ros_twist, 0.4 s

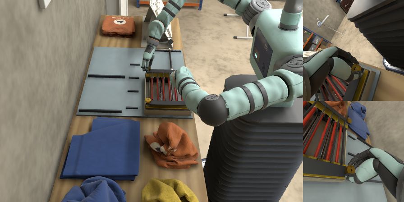R 526 -241 83, 1 -1 -100, 52 85 -1, 17, tips 11 23 104, 20 53 105, 5 53 105. L 344 0 83, 0 1 -100, 52 86 1, 17, tips 15 -25 104, 20 -54 105, 5 -55 105. Base. Camera 563 979 927, -4 -75 -66, -100 1 5

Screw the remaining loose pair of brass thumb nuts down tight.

right_twist: {linear: {x: 0.004, y: 0.002, z: 0.000}, angular: {x: 0.01, y: -0.02, z: -2.07}}
right_gripper: {position: 0.003}
right_thumb: {thumb_x: -0.003, thumb_y: -0.020, thumb_z: 0.006}
right_index: {index_x: 0.000, index_y: 0.012, index_z: 0.003}
right_middle: {middle_x: 0.000, middle_y: 0.011, middle_z: 0.005}
left_twist: {linear: {x: 0.001, y: -0.002, z: 0.000}, angular: {x: -0.02, y: 0.00, z: -2.08}}
left_gripper: {position: 0.002}
left_thumb: {thumb_x: -0.003, thumb_y: 0.020, thumb_z: 0.007}
left_index: {index_x: 0.001, index_y: -0.012, index_z: 0.004}
left_middle: {middle_x: 0.001, middle_y: -0.010, middle_z: 0.006}
cmd_vel: {linear: {x: 0.000, y: 0.000}, angular: {z: 0.000}}
